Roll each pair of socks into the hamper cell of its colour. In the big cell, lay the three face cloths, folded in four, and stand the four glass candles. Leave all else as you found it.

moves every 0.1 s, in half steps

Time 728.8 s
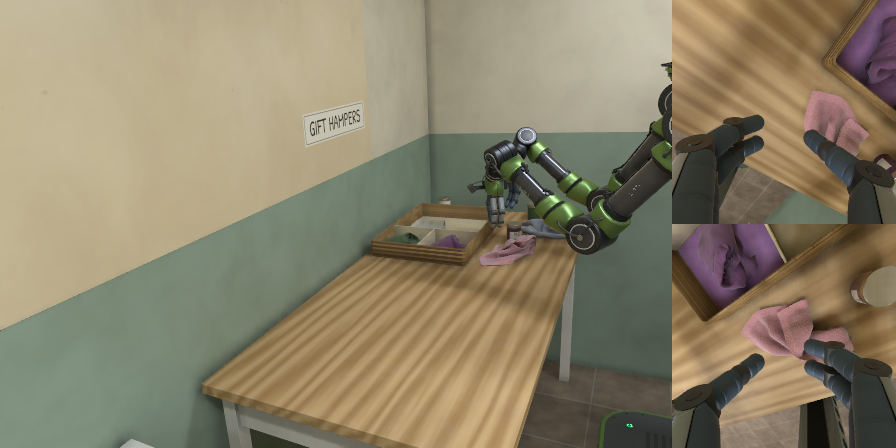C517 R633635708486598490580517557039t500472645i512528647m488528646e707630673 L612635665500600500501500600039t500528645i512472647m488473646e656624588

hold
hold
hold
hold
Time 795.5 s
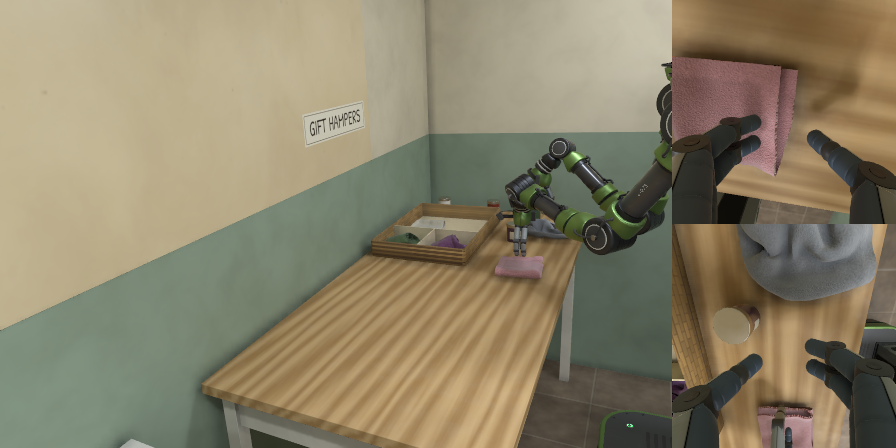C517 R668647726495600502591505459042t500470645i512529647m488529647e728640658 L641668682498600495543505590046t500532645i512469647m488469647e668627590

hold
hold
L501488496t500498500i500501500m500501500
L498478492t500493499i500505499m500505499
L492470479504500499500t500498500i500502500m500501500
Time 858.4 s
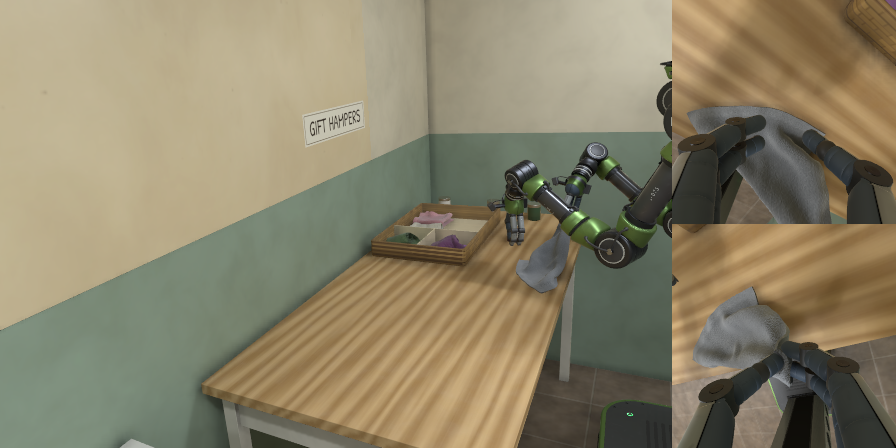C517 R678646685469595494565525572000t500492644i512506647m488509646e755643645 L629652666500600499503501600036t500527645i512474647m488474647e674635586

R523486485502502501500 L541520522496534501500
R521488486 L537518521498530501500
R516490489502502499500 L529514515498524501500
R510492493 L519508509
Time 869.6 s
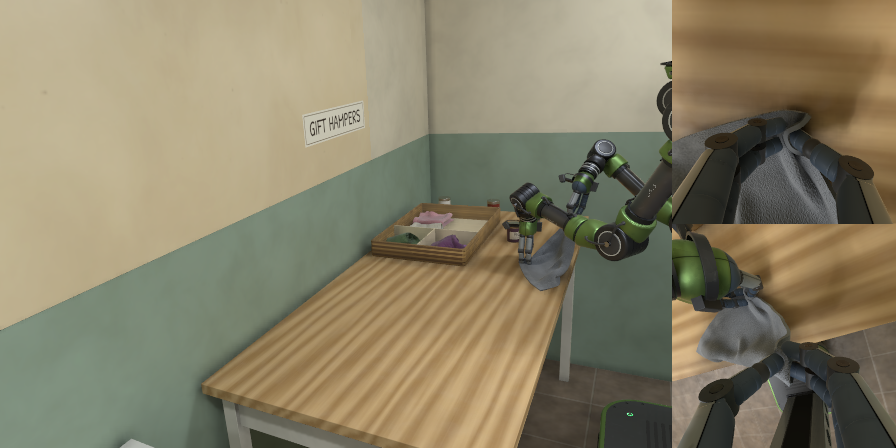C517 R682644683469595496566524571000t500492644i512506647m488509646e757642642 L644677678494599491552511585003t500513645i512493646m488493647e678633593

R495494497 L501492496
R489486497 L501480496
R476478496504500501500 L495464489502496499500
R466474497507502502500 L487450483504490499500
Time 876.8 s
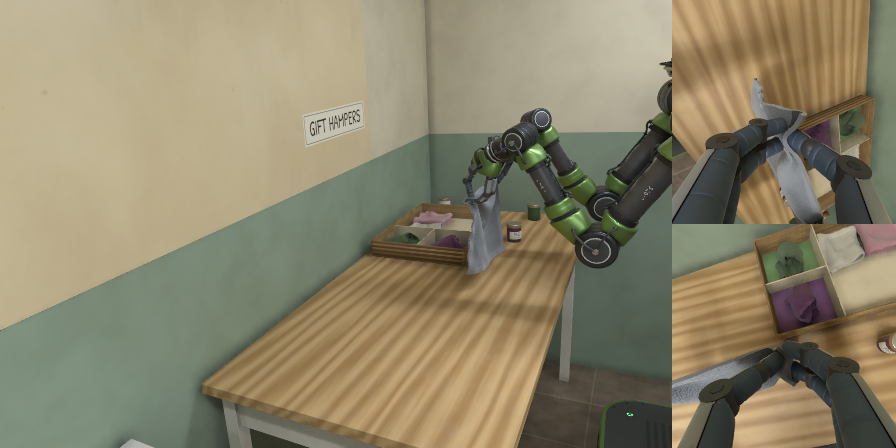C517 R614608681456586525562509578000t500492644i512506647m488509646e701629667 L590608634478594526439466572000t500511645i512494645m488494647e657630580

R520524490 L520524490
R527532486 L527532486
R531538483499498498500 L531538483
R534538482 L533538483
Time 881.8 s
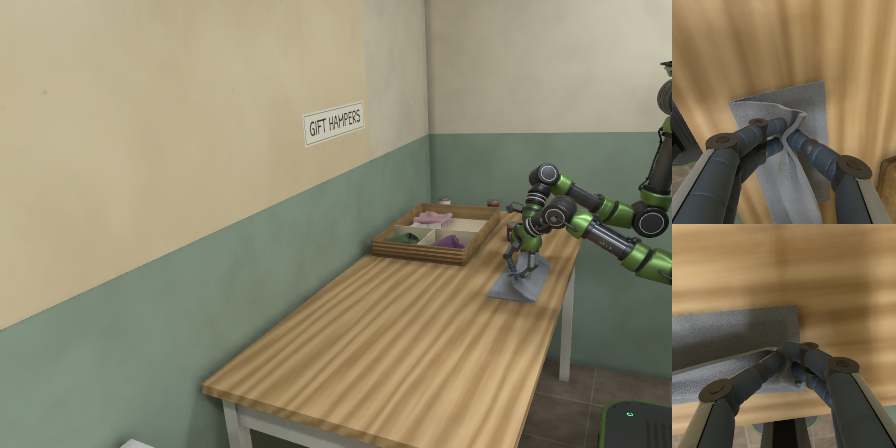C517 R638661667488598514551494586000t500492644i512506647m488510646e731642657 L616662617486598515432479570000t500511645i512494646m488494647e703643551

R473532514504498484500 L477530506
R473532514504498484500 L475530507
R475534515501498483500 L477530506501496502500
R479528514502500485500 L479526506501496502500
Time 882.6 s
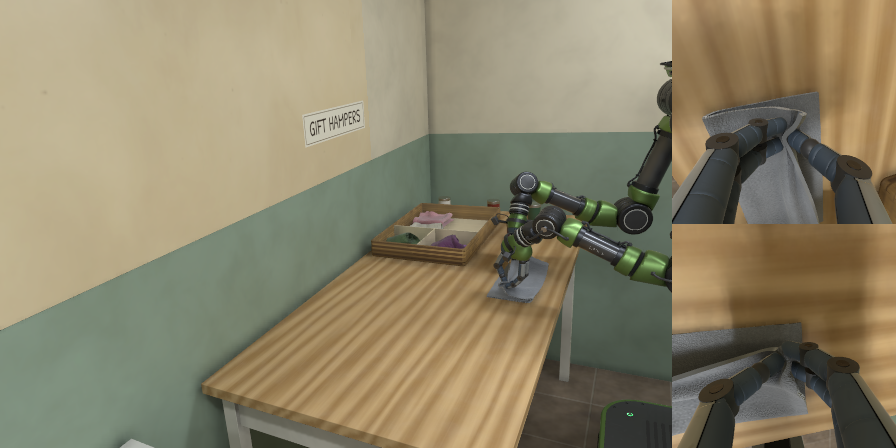C517 R632669670501599515549487586000t500492644i512506647m488510646e720639659 L610670619485598515430479568000t500511645i512494646m488494647e700643553

hold
hold
R501504504 L498502499
R499508504501500498500 L496506499
R495516505502502493500 L494512500501498502500
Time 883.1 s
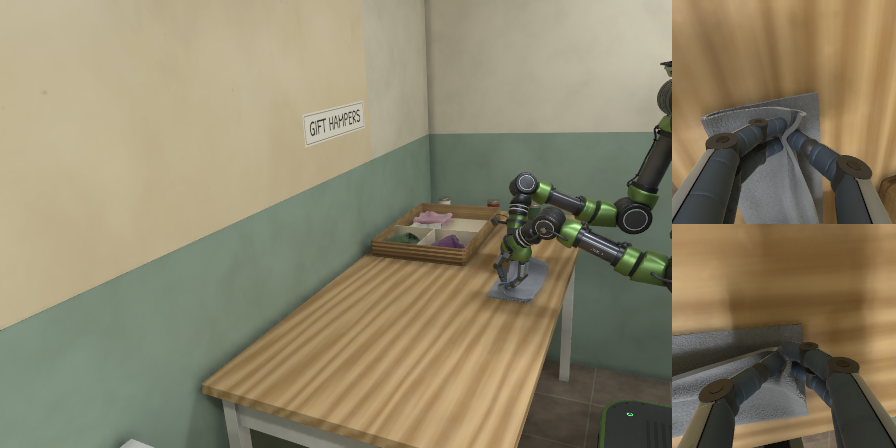C517 R631670670502599515548486586000t500492644i512506647m488510646e719639659 L610670620485598515430479568000t500511645i512494646m488494647e700643553

R491520507504502491500 L490516501501498504500
R490524509505502488500 L490518501503498503500
R490524509505502488500 L488518501503500503500
R492522508 L490516501
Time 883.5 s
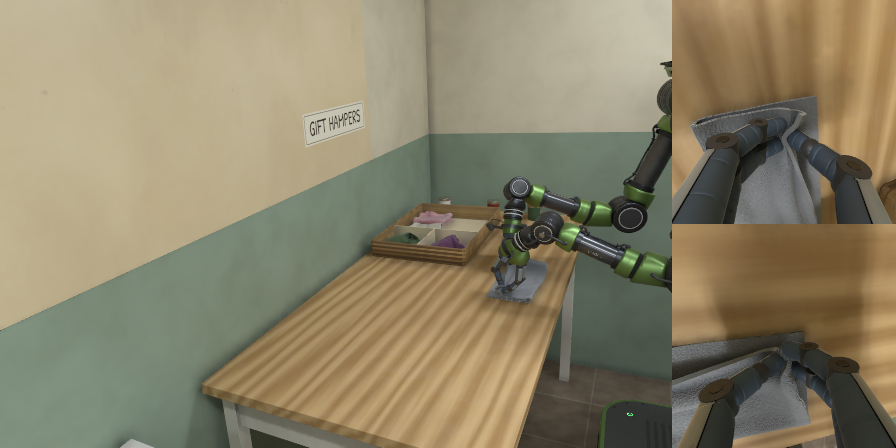C517 R629673671508598517548482586000t500492644i512506647m488510646e716637660 L608673620484597516429477567000t500511645i512494646m488494647e700643553

R493518506504500493500 L492514500501500504500
hold
hold
L499500496
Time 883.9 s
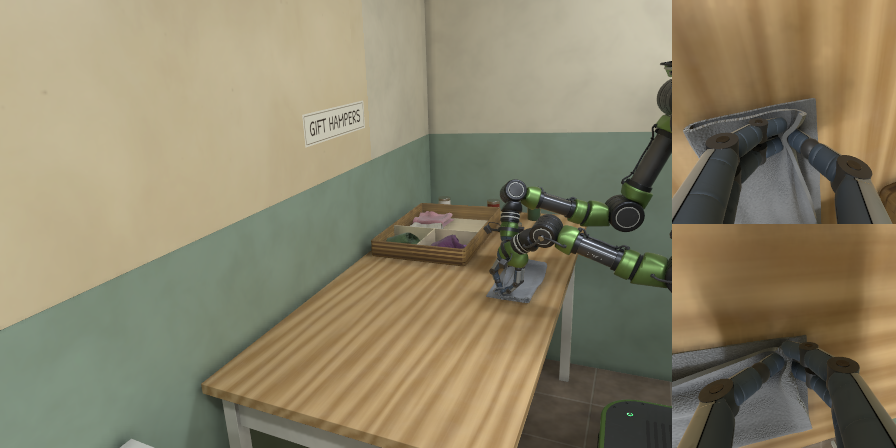C517 R628675672510598518548480586000t500492644i512506647m488510646e714636660 L607675621482597517430476567000t500511645i512494646m488494647e700643553

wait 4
Rt500511495i500489495m500491496 Lt500488495i500507497m500511495
Rt500498499i500503498m500502498 Lt500500498i500495499m500497498
Rt500483501i500518499m500514500 Lt500514501i500482501m500483500
Rt500479502i500522500m500518500 Lt500519501i500479501m500478500
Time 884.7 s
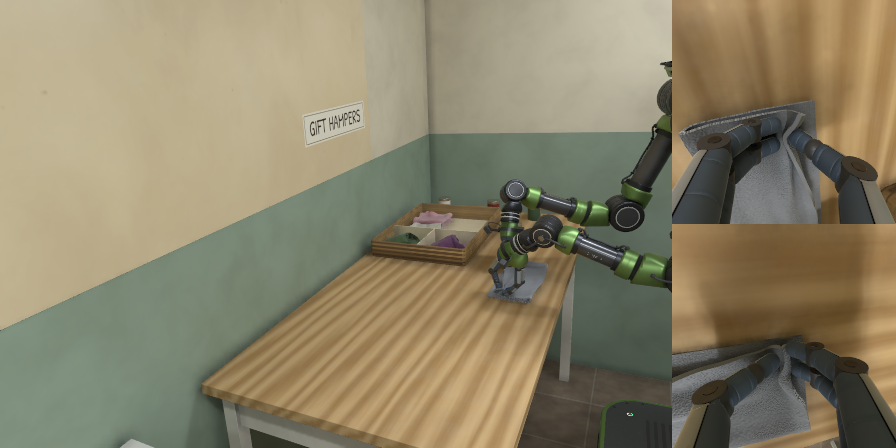C517 R628675672510598518548479585015t500483644i512514646m488517646e714636660 L607675621482597516430476567016t500518645i512485646m488486646e700643553

Rt500480502i500520501m500517501 Lt500518501i500481501m500480500
Rt500485500i500511500m500509500 Lt500509500i500487500m500486500
Rt500489500i500504500 Li500491500m500490500
Rt500492500 Li500493501
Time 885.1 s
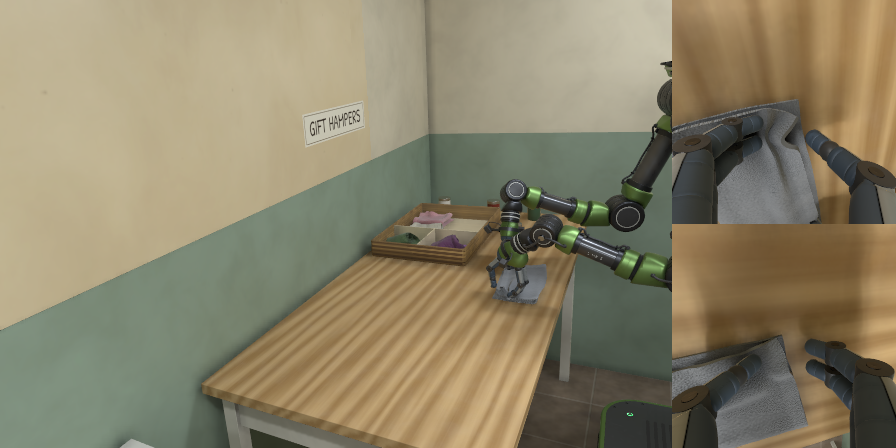C517 R629675672510598518548479585044t500468645i512529647m488529646e714636660 L607675621482597516430476567043t500531645i512471646m488471646e700643553

Rt500494501 Lm500494501
Rt500496501 Lm500496501
R502502499t500497501 L500502500
R502502501 L499502502i500497501
R504502505t500498501 L497502503499500498500i500498501m500498501
R506500507500502500500t500499501 L497500505
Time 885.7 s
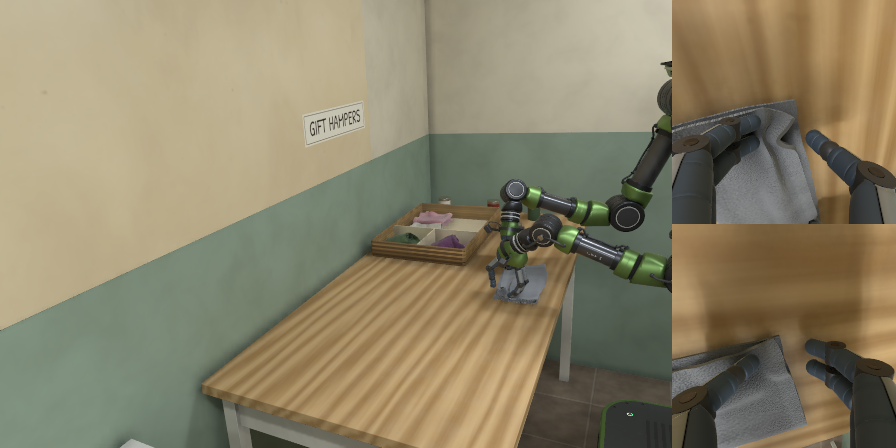C517 R629675673510598518548480585046t500466645i512529647m488529646e714636660 L607674621482597516430476567045t500531645i512469647m488468646e699643554

R506500507t500500501 L495500505499500498500m500499501
R506502507t500501501 L495500505i500500501m500500501
R507502509500500500500t500502501 L493500506499500498500i500501500m500501500
R507500509t500503500 L495500505i500502500m500502500
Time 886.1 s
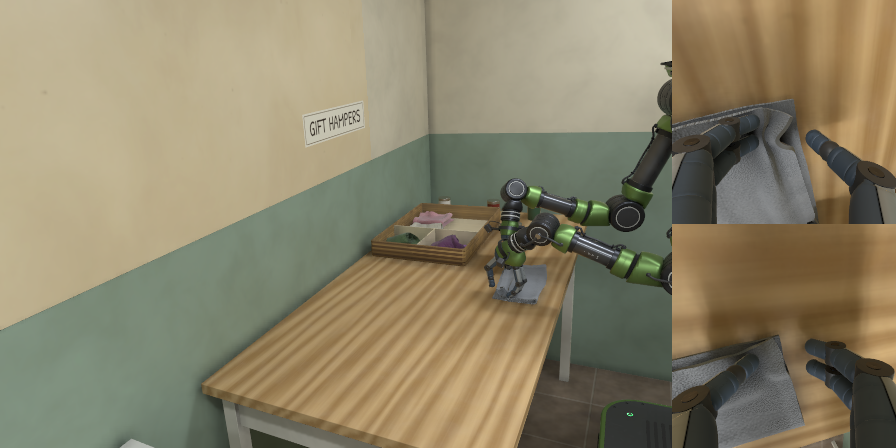C517 R629674674510598517548480585046t500466646i512529647m488529646e714636661 L606674621484597516429477567046t500531645i512468647m488468647e698643555

R508500508t500503500 L494500508498500499500i500502500m500503500
R508500508500500500500t500503500 L496500507i500503500m500503500
R508500508t500503500 L496498507
R507500509 L495498505m500502500
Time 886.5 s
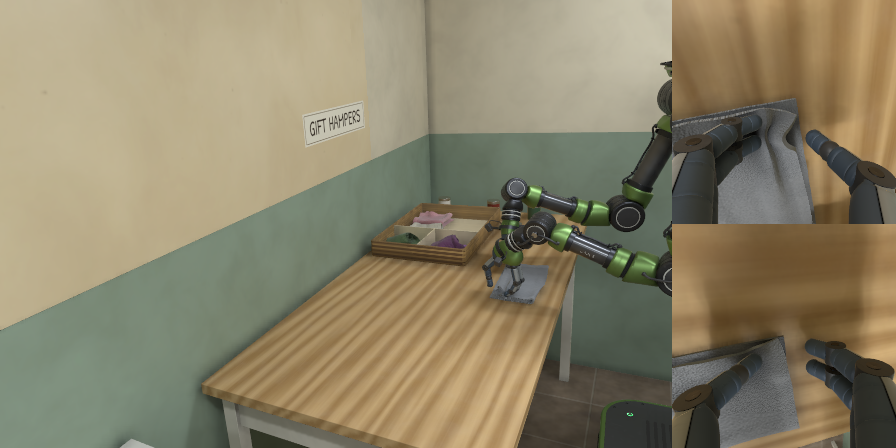C517 R630674675510598517548480585042t500470646i512529647m488529646e715637661 L605674623484598514429479567043t500531645i512470647m488470647e696643556

R506498507 L495498505500500500500
R506498507t500501499 L495498505i500501499
R506498507498500501500 L495498505
R504498507 L495496505
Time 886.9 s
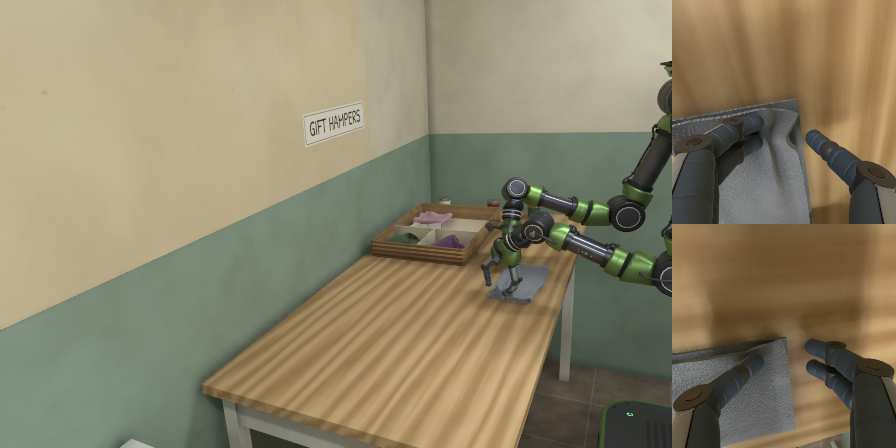C517 R631674676510598517548481585041t500471645i512529647m488529646e715637661 L604674623485598514429479567042t500531645i512472646m488471647e695643557

R504496505 L497494505
R502490501t500499500 L499488502
R502482499 L500482500
R502472499 L502472499
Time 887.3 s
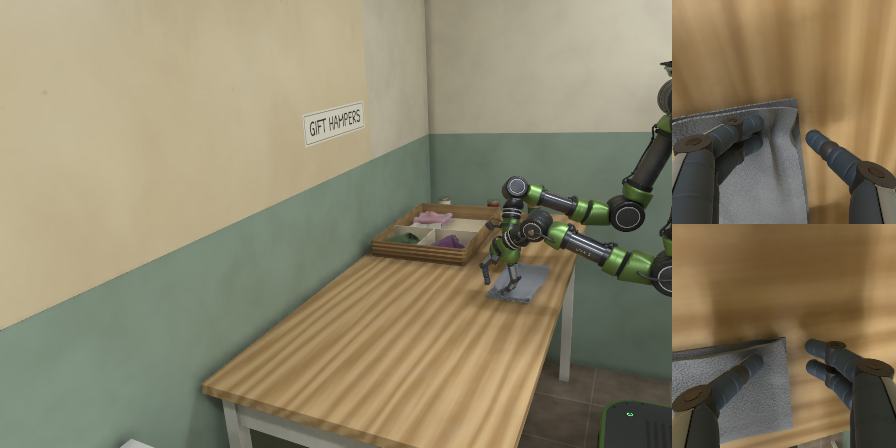C517 R631673677510598516548481585042t500470645i512529647m488529646e715637662 L603673624485598514429479567042t500531645i512472646m488472647e694643557

R502462499 L502464499i500499501m500499500
R502454499 L502454499
R502458499 L502458499
R502470499 L500470500
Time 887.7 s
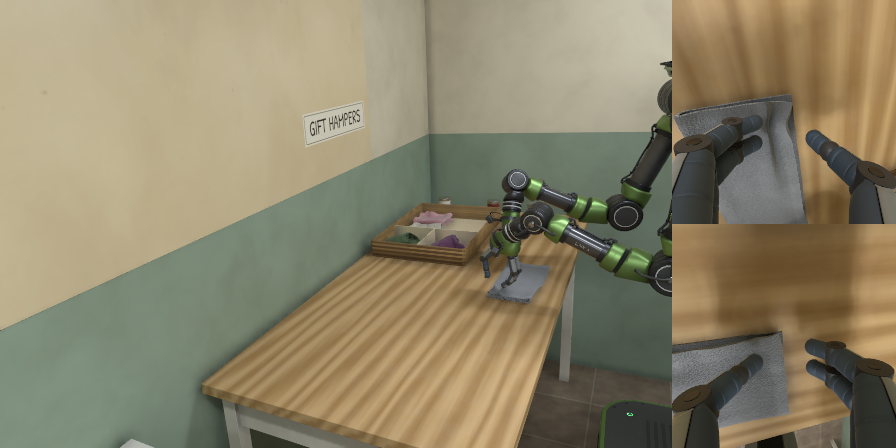C517 R631667677510598516548481586042t500470645i512529647m488529646e714636662 L603667624484598514429479567043t500531645i512471647m488471647e692643558

hold
L502494499
hold
hold
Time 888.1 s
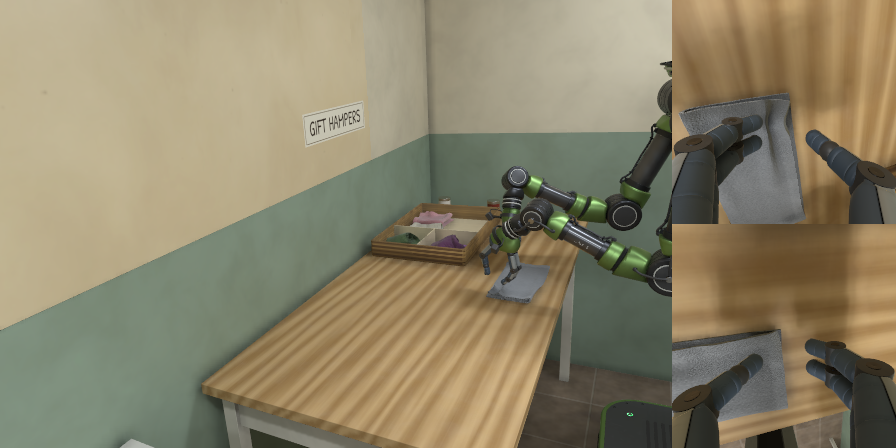C517 R631665677510598516548481586042t500470645i512529647m488529646e713636662 L603665624485598514429479567043t500531645i512471647m488471647e692643559

hold
L502498499
hold
L502498501
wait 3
R505500496499500502500 L497492488499500498500
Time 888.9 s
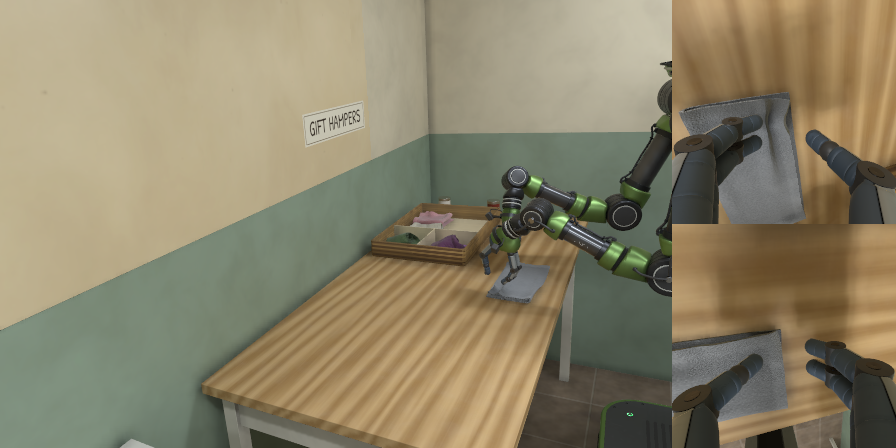C517 R631665677510598516548481586042t500470645i512529647m488529646e713636662 L603665624485598514429479567043t500531645i512471647m488471647e692643559

R509500495497500503500t500503500i500497500m500498500 L489484476497498497500
R516502491495500504500t500501500i500498500 L480472460495498495500
R520504488491500505500t500503500i500497500m500498500 L475466447494496493500
R523506487489500505500t500499500i500501500 L470460438493496491500
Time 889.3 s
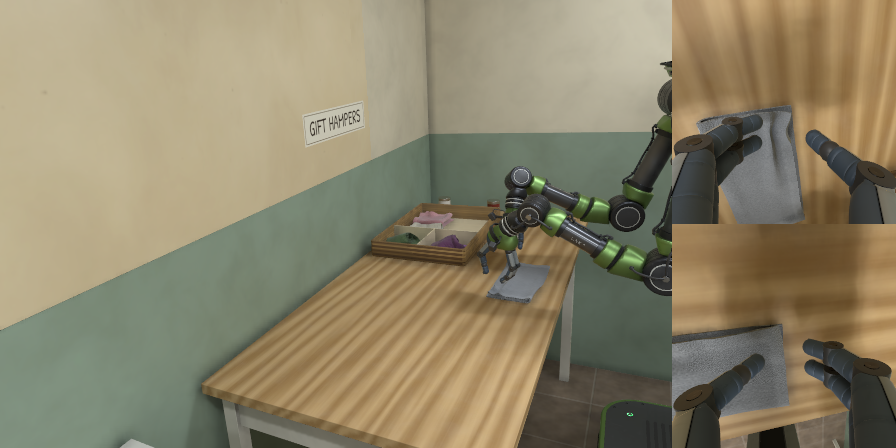C517 R633666675508599513549485586037t500472645i512527647m488528646e716637662 L600661618487598512428483567043t500531645i512471647m488471647e689643560

R525504487490500507500t500499500i500501500 L468460432491496490500
R525504487490500507500i500501500 L467466428492496492500
R525506485490502507500 L469472426492494492500
R523504485488502508500 L470478421494494493500
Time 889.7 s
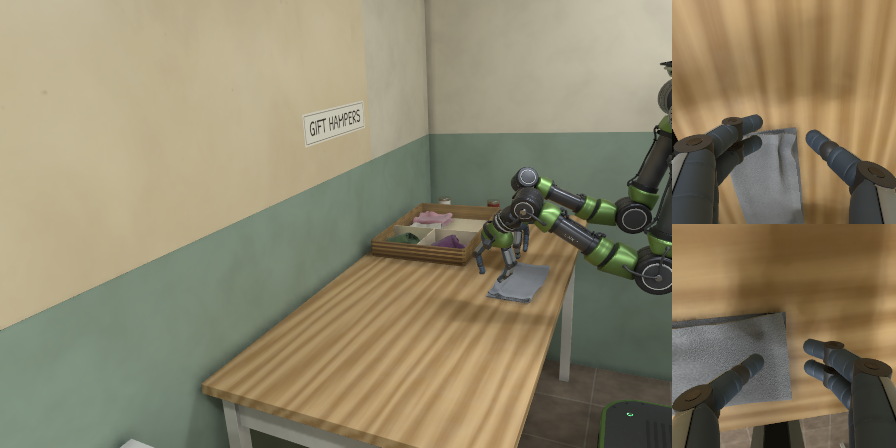C517 R637667673504600507550492587039t500471645i512528647m488527646e721639661 L595656607492599507425489566043t500531645i512471647m488471647e684642561

R523506487489502505500 L470482421494492493500
R521506488489500505500 L469488419495492495500
R522510490489500505500 L469490419496490495500
R518514491489500505500 L471492419496492495500
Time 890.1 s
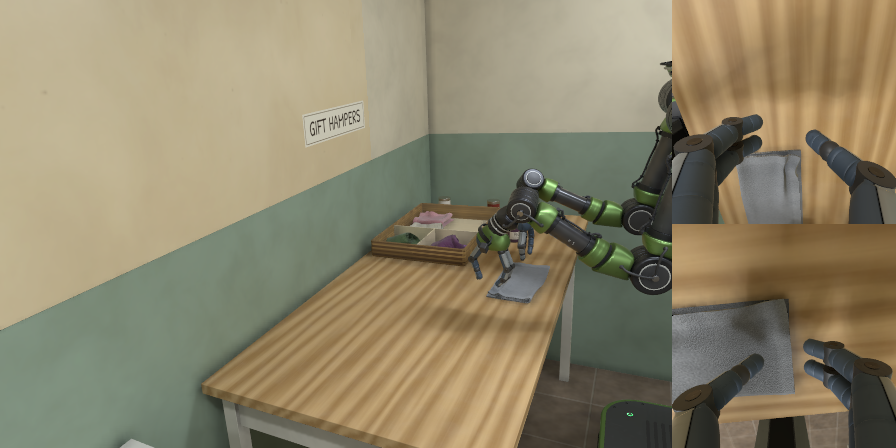C517 R640668671501600501550499587039t500471645i512528647m488527646e725640660 L589654594495600505422493562043t500531645i512471647m488471647e679641560

R516520491489500505500 L471492419496492495500
R515526494491500505500 L471492419495492495500
R511530495491500507500 L471492419495490495500
R510532497 L471494419495490495500
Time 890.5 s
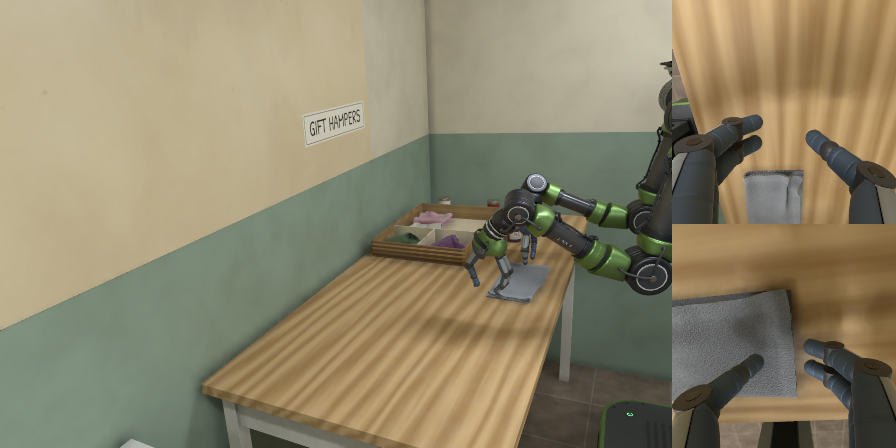C517 R642672670498600496550505587039t500471645i512528647m488527646e730641660 L584653581497600502419497559043t500531645i512471647m488471647e675641559

R506530498497500503500 L472494421496492495500
R504526499 L476494430497494497500
R502520499 L482496445497494497500
R502514499 L490496465
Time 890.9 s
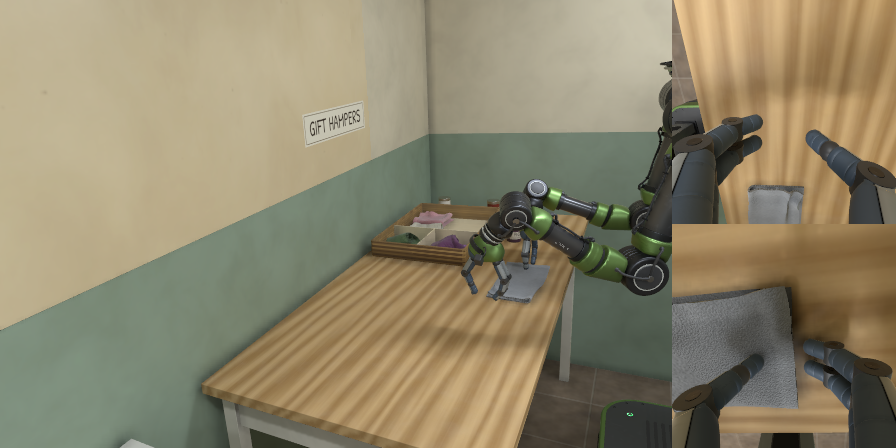C517 R642677670497600495550506586039t500471645i512528647m488527646e732642659 L580652570500600501417499556043t500531645i512471647m488471647e670639557

R502506499 L495496483
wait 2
Rt500500501
hold
Rt500503500i500496500m500496500
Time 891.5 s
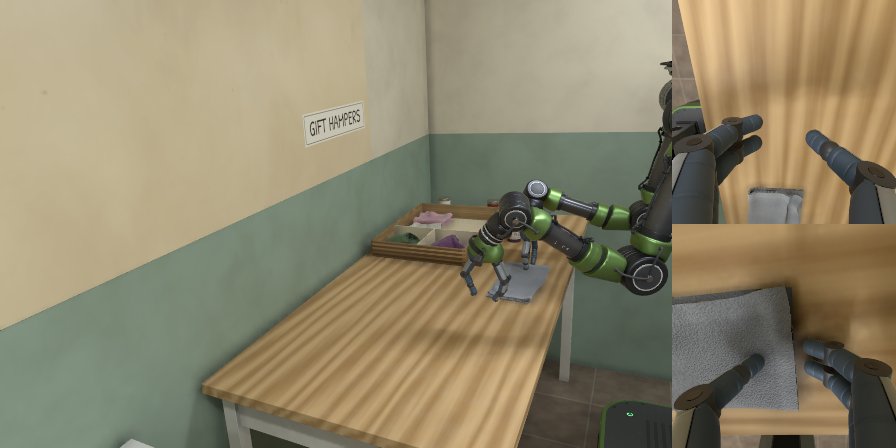C517 R642677670497600494550507586038t500472646i512527647m488527646e732642659 L580652569500600500416500555043t500531645i512471647m488471647e669639556

R501502498498500501500t500505500i500495500
R501502496496500501500t500505500i500495500m500496500
R498502494t500505500i500495500m500496500
R498502494496500501500t500505500i500495500m500496500
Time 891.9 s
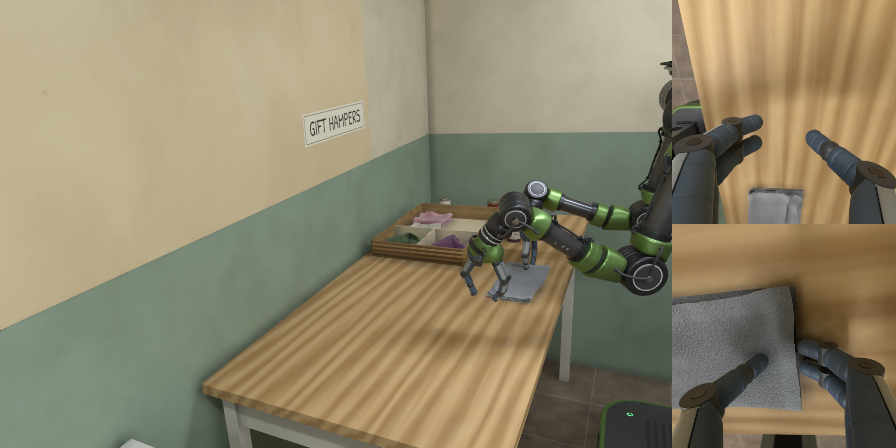C517 R641677669496600492550509586028t500476646i512521647m488522646e732642659 L580652569500600500416500555043t500531645i512471647m488471647e669639556

R498502492497500503500t500505500i500495500m500496500
R498502492497500503500t500505500i500495500m500496500
R500502492495500504500t500505500i500495500m500496500
R498502492495500504500t500505500i500495500m500496500
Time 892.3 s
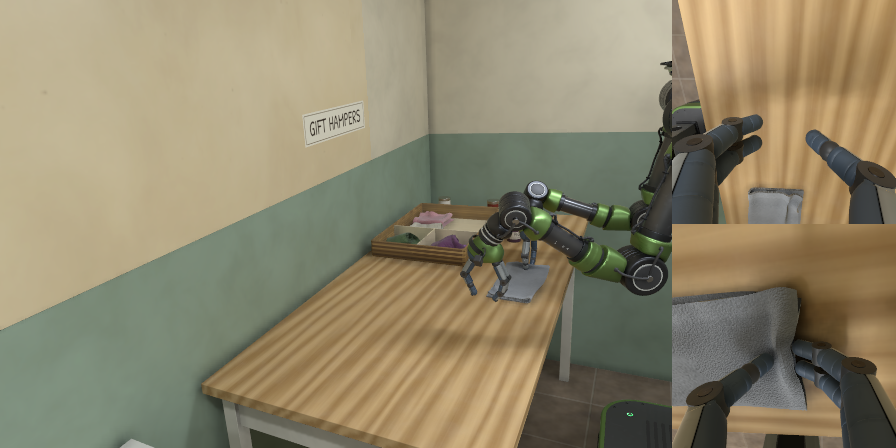C517 R641677667494599490550512586018t500482645i512516647m488518646e732642659 L580652569500600500416500555043t500531645i512471647m488471647e669639556

R498502494493500504500t500505500i500495500m500496500
R498502494491500505500t500505500i500494500m500495500
R498502494489500505500t500505500i500494500m500495500
R498502494488500508500t500505500i500494499m500495500
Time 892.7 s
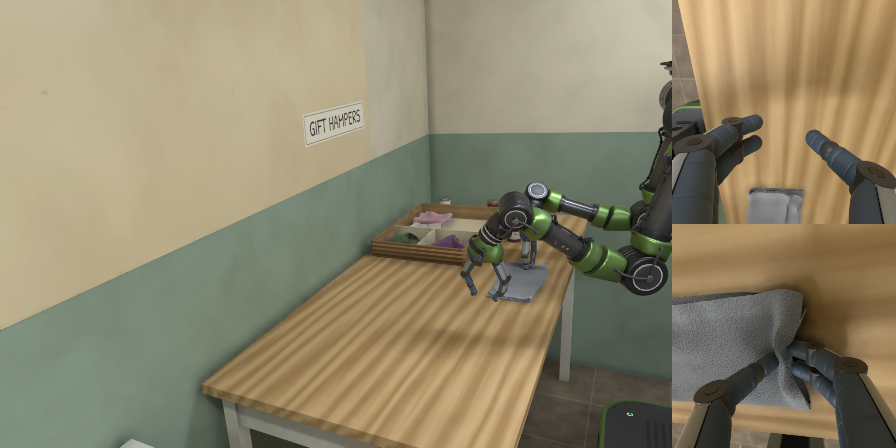C517 R640677666491598485549517585008t500487645i512511647m488513647e733642659 L580652569500600500416500555043t500531645i512471647m488471647e669639556

R501502496489500505500t500505500i500493499m500495500
Rt500505500m500495500
Rt500506500i500494500m500494500
R501502498t500501499i500493499m500493499
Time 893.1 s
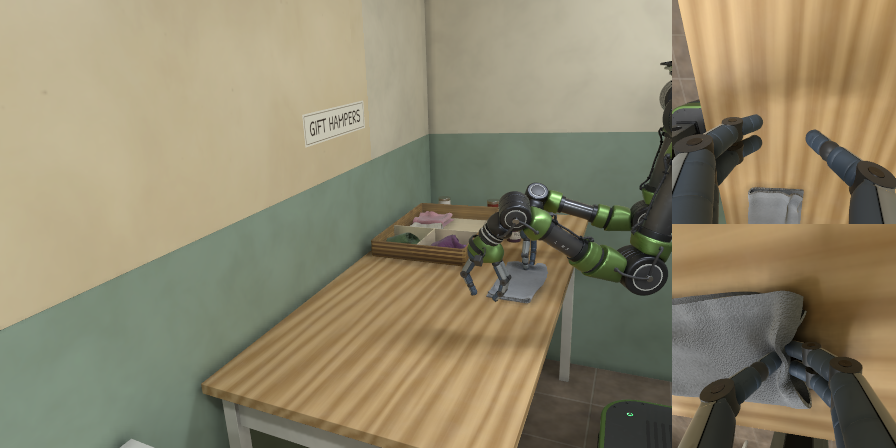C517 R640677666489598481549522584003t500489647i512509648m488511648e733642659 L580652569500600500416500555043t500531645i512471647m488471647e669639556

Ri500497499m500493499
Rm500492499
Rm500493499
Ri500497498m500497498
Rt500508497i500492497m500493497
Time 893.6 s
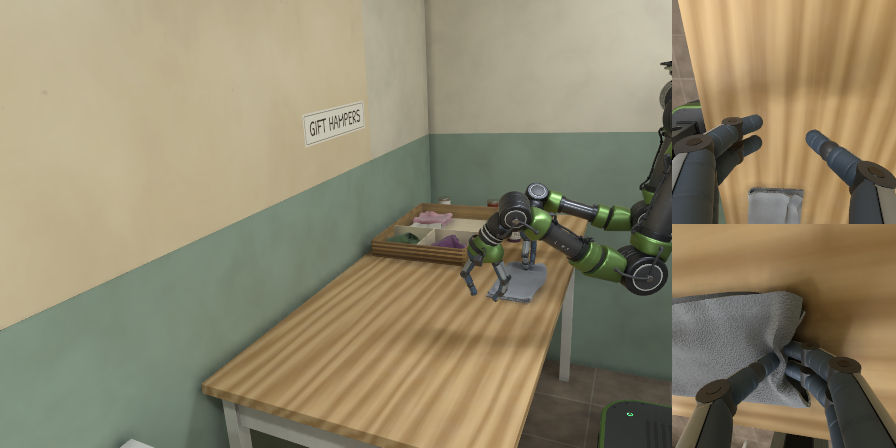C517 R640677666489598481549522584003t500487646i512507647m488507648e733642659 L580652569500600500416500555043t500531645i512471647m488471647e669639556

Rt500514494i500488495m500489494
Rt500518491i500485493m500486493
Rt500517492
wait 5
R500492500
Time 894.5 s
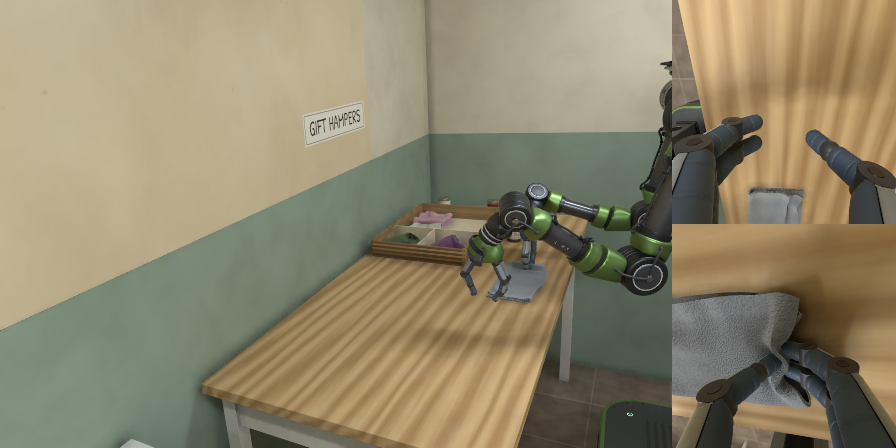C517 R640677666490598481549522584000t500489645i512505647m488505647e733642659 L580652569500600500416500555043t500531645i512471647m488471647e669639556

R499482498502500499500
R498468492506500498500
R494458487509500495500
R491452482513500494500
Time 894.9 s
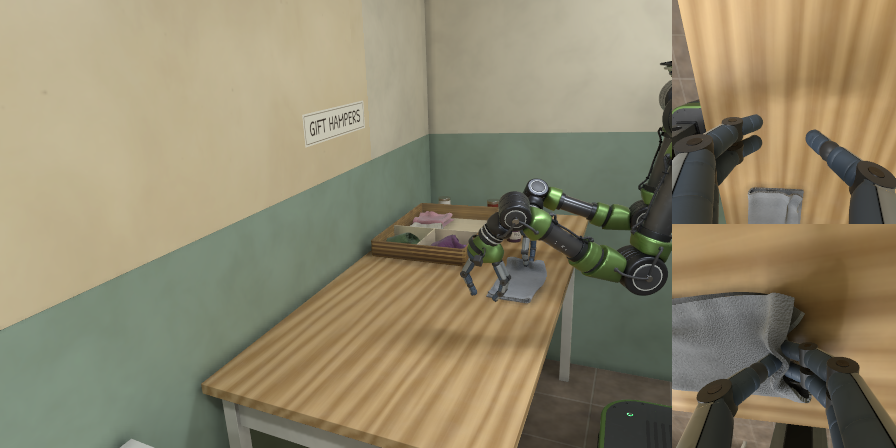C517 R639672665491598484549518585000t500490645i512505646m488505647e732642659 L580652569500600500416500555043t500531645i512471647m488471647e669639556

R488450479514500492500
R489450474516500491500
R486450473516500491500
R485454469520500488500
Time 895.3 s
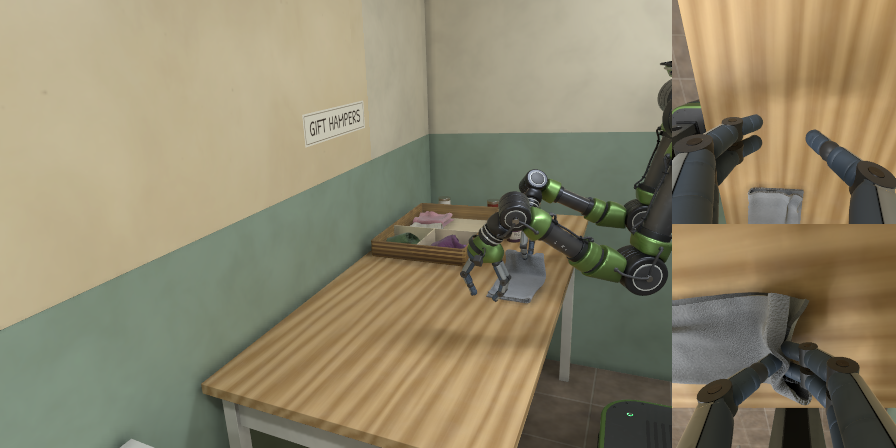C517 R637665661496600493550508586000t500490645i512505646m488505647e727641659 L580652569500600500416500555043t500531645i512471647m488471647e669639556

R482456466521500488500
R481460462525500487500
R478464460527500484500
R478466458527500484500
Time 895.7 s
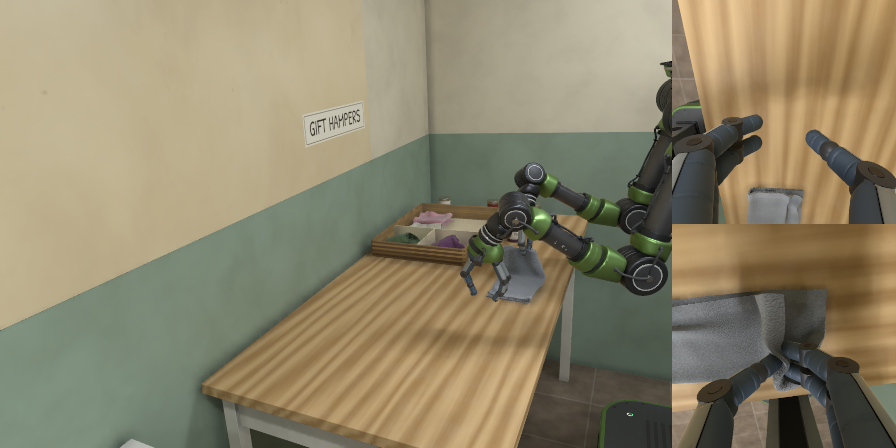C517 R634659655504600507550492586000t500490645i512505646m488505647e719639657 L580652569500600500416500555043t500531645i512471647m488471647e669639556

R478468458527500484500
R481472464523500487500
R486478471520500490500
R493486481
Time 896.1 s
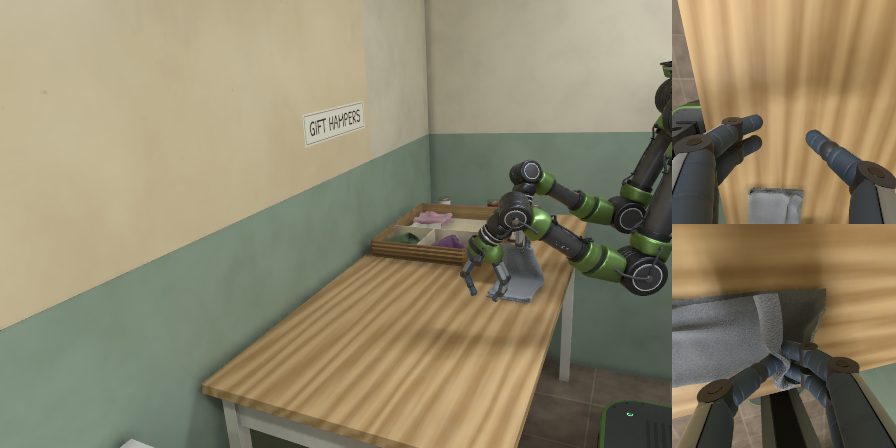C517 R630655650511597519549478584000t500490644i512505646m488505647e711635654 L580652569500600500416500555043t500531645i512471647m488471647e669639556

hold
R501496498
hold
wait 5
R503498503
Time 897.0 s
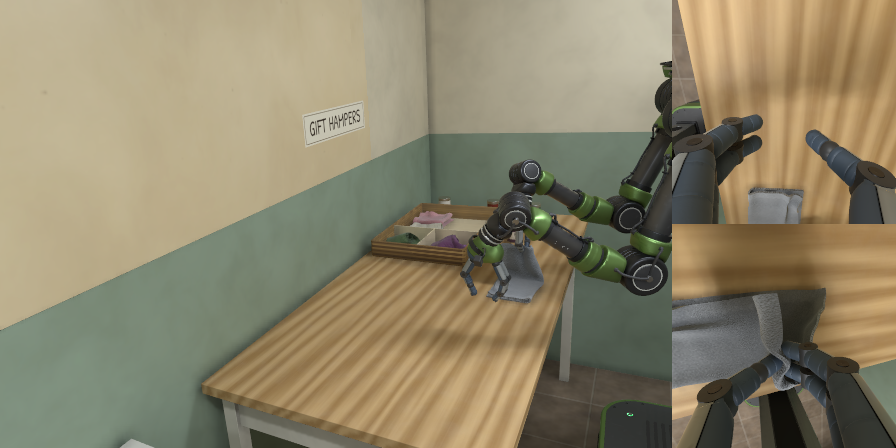C517 R630654649512597521548476584000t500490644i512505646m488505647e709635653 L580652569500600500416500555043t500531645i512471647m488471647e669639556

hold
hold
hold
hold
R506504507496500501500
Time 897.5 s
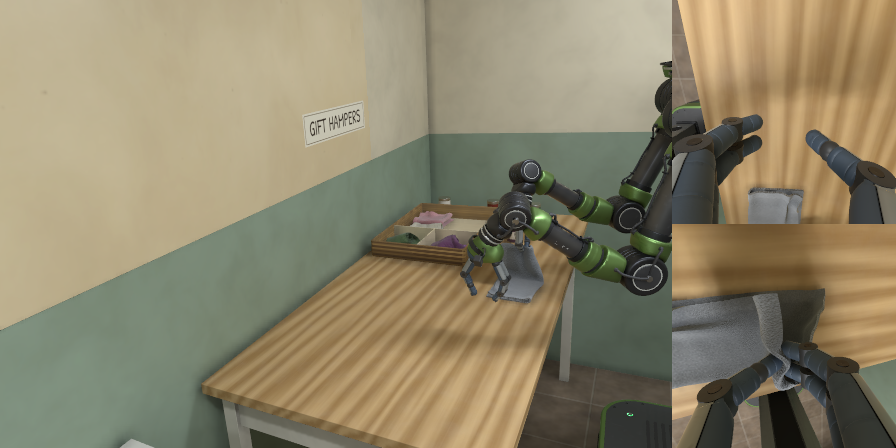C517 R630654650512597521548476584000t500490644i512505646m488505647e709635653 L580652569500600500416500555043t500531645i512471647m488471647e669639556

R510508514493500504500
R517516524490500507500
R521522531484500509500
R525528537482500509500
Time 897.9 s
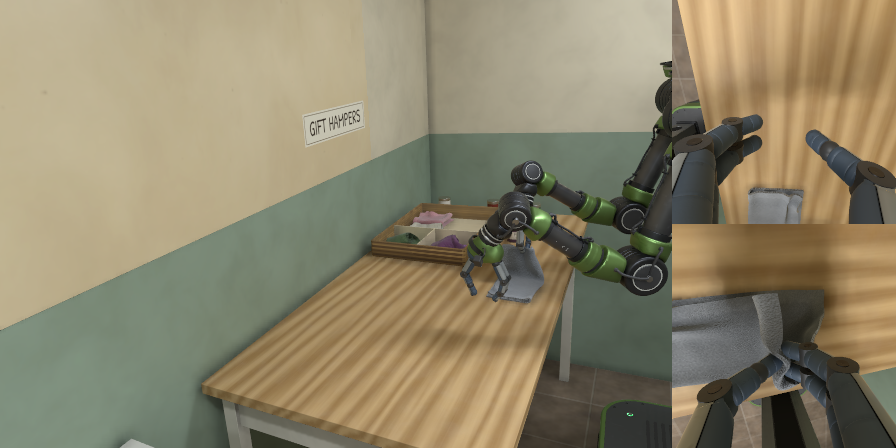C517 R632657653508599514549483585000t500490644i512505646m488505647e713636655 L580652569500600500416500555043t500531645i512471647m488471647e669639556

R523528539480500512500
R525530539479500512500
R525532539479500512500
R522536535484500509500
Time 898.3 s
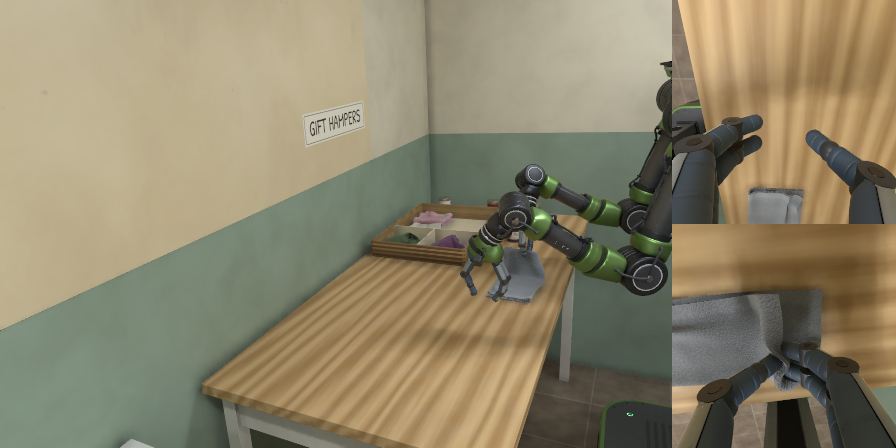C517 R636662659502600503550496587000t500490644i512505646m488505647e721639658 L580652569500600500416500555043t500531645i512471647m488471647e669639556

R519540530i500487494
R515544525495500504500
R514546519
R511548516
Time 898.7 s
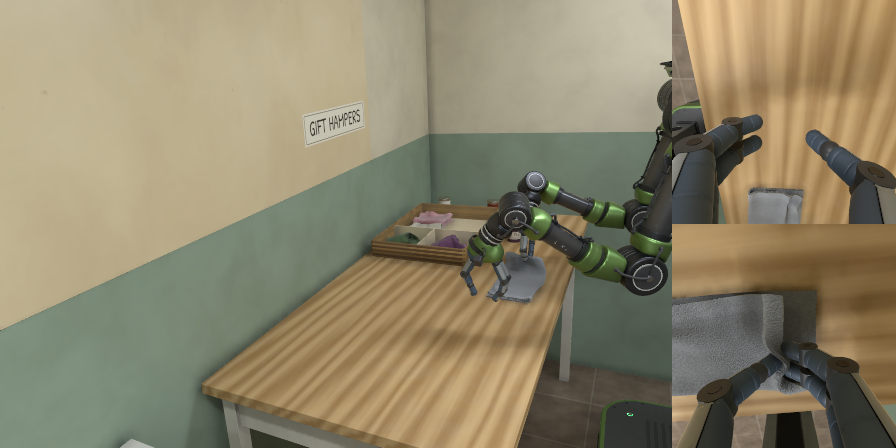C517 R638669663500600500550500587000t500490644i512505646m488505647e726640658 L580652569500600500416500555043t500531645i512471647m488471647e669639556

R510550512
R506542507
R505534503
R502520499
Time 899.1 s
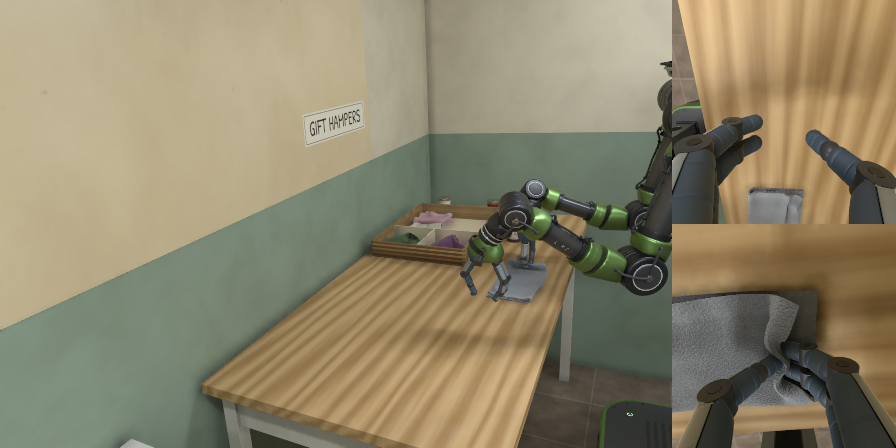C517 R639676664500600500550500587000t500490644i512505646m488505647e729641658 L580652569500600500416500555043t500531645i512471647m488471647e669639556

R502510499
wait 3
Rt500514493i500488494
Rt500505496i500497497m500497497
Rt500489500i500515500m500515500
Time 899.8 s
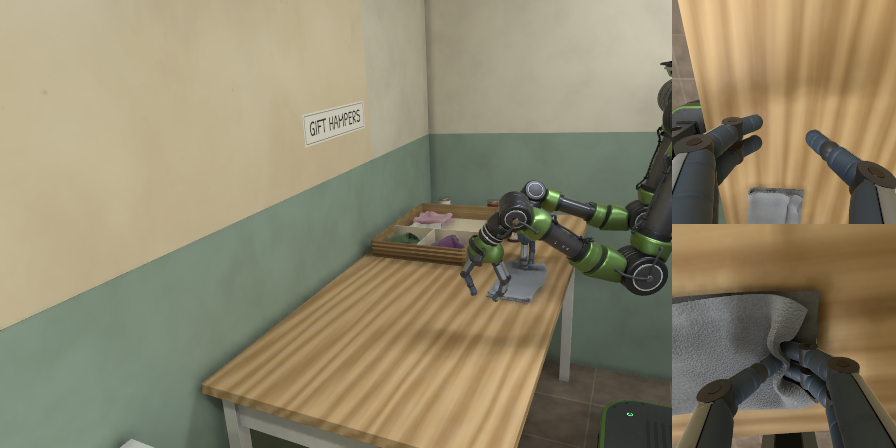C517 R638676664500600500550500587000t500490644i512505646m488505646e729641658 L580652569500600500416500555043t500531645i512471647m488471647e669639556

Rt500477502i500526501m500526501
Rt500475502i500527501m500526501
Rt500478501i500517500
Rt500484500i500511499m500511499
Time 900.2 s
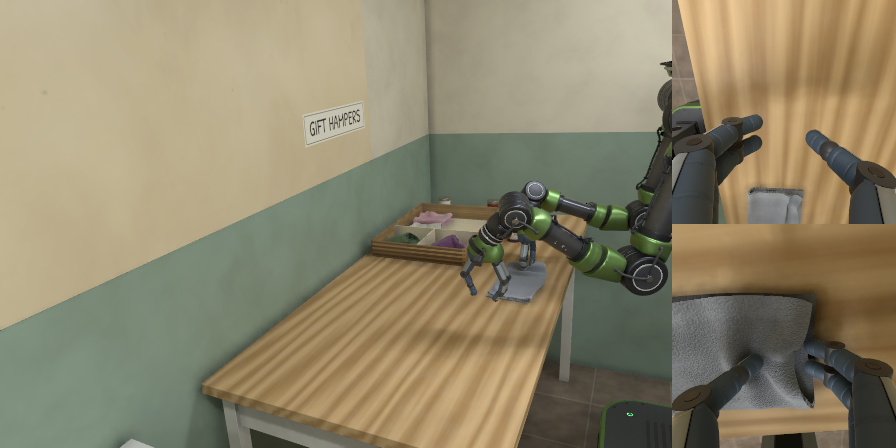C517 R639676664500600500550500587045t500468645i512531647m488530647e729641658 L580652569500600500416500555043t500531645i512471647m488471647e669639556

Rt500489500i500504500
Rt500494500i500501500m500501500
Rt500498500i500499500
Rt500501500
R502500501t500502500i500499500m500499500
R504500505502500499500t500503501m500499500
